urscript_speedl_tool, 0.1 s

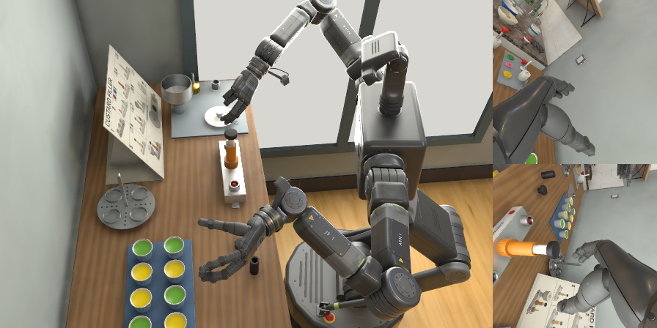R -45 1066 1214, -70 72 -3, -4 -8 -100, 83, tips 15 -2 124, 24 96 125, 6 95 125, -10 40 66, -22 39 59. L -74 903 600, -100 -2 -9, -9 -3 100, 96, tips 15 12 123, 21 -106 124, 4 -106 125, -13 -107 122, -28 -104 102. Base. Camera 1302, 1 73 68, 100 -1 0

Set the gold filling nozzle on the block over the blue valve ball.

speedl(in_tool([-0.082, -0.199, 0.054, 0.18, 0.22, 0.55]), a=5) # right
rq_move(78) # right
set_thumb([0.000, 0.000, 0.000]) # right
set_index([0.000, 0.000, 0.000]) # right
set_middle([0.000, 0.015, 0.000]) # right
set_ring([0.000, 0.000, 0.000]) # right
set_little([0.000, 0.000, 0.000]) # right
speedl(in_tool([0.000, 0.000, 0.000, 0.00, 0.00, 0.00]), a=5) # left
rq_move(0) # left
set_thumb([0.000, 0.000, 0.000]) # left
set_index([0.000, 0.000, 0.000]) # left
set_middle([0.000, 0.000, 0.000]) # left
set_ring([0.000, 0.000, 0.000]) # left
set_little([0.000, 0.000, 0.000]) # left
set_base([0.000, 0.000, 0.00])
